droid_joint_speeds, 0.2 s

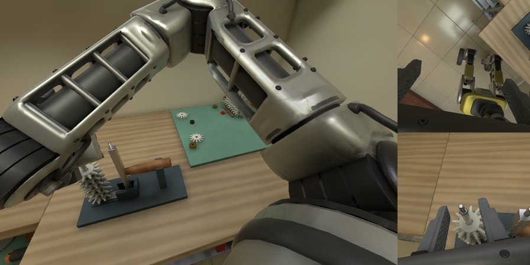R joints 118 15 -109 122 -118 92 121, 450 -52 1034, 76 -18 -62, -24 -97 0, 40. L joints -21 147 56 75 140 -115 36, 366 233 1300, 0 0 -100, 0 -100 0, 110. Torso joints 383. Base. Head -46 37. Camera 101 -62 1271, 56 -57 -60, -72 -70 0

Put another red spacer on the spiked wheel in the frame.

[0.41, 0.28, 0.23, -0.19, 0.46, 0.02, -0.50, 0.66, 0.00, 0.00, 0.00, 0.00, 0.00, 0.01, 0.00, 0.00, 0.002, 0.000, 0.000, 0.00, 0.00, 0.00]
